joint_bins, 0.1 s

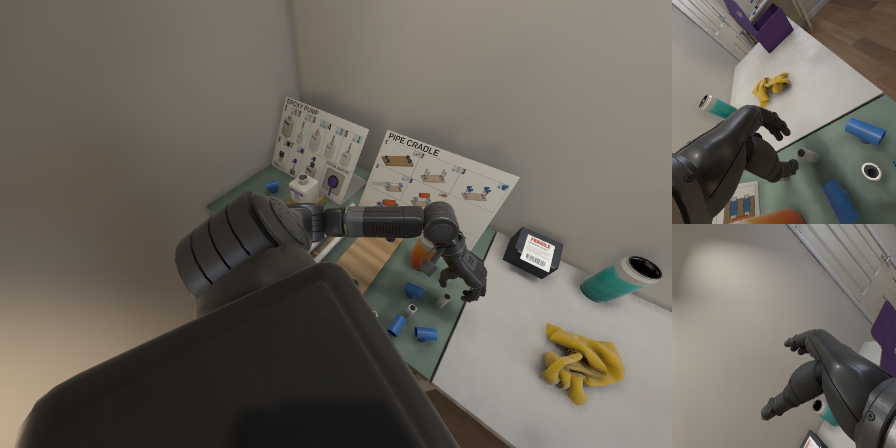R joints 42 23 1 134 26 -77 97, 480 -199 600, 66 75 0, 74 -66 15, 96, tips 15 -12 123, 21 106 124, 4 106 125, -13 107 122, -28 104 102. L joints 24 39 -36 107 60 -65 -25, 419 142 113, 4 -1 -100, -47 88 -3, 39, tips 15 -19 125, 24 -74 125, 6 -74 125, -10 -40 66, -22 -39 60. Torso joints 388. Base. Head 61 51. Camera 27 67 695, 30 55 -78, 88 -48 0

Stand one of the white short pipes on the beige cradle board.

128 128 128 128 128 128 128 255 128 128 128 128 128 128 128 128 128 128 128 128 128 128 128 127 128 128 127 128 129 128 105 128 128 128 128 128 128 128 128 128 128 128 128 128 128 128 128 128 128 128 128 128
